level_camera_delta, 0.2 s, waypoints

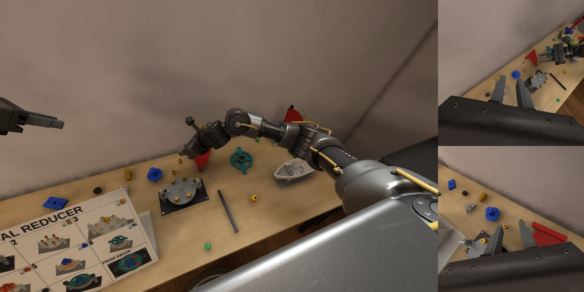R -143 544 462, -65 70 29, 41 0 91, 34. L -429 296 345, 31 77 56, 87 0 -49, 23. Base. Camera 711, 0 75 66, 100 0 0

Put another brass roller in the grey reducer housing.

R483547521503518503500 L500500500 B500500500
